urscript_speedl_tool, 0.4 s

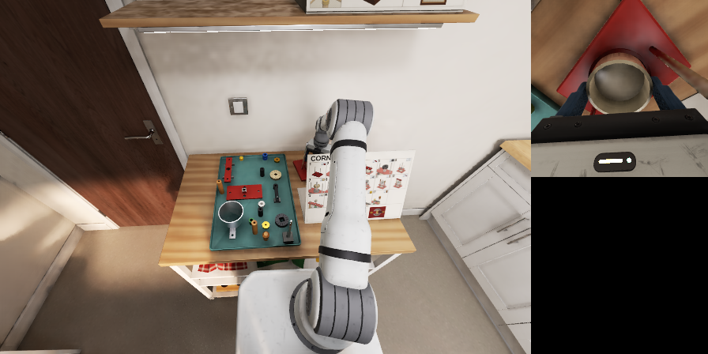R 257 728 717, 0 100 -1, 88 0 -48, 89. Base. Head -2 50. Camera 1638, 0 76 65, 100 0 0

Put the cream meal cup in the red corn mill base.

speedl(in_tool([-0.001, 0.000, 0.002, 0.01, 0.02, 0.00]), a=5)
rq_move(18)
set_base([0.000, 0.000, 0.000])
set_head([0.00, 0.00])
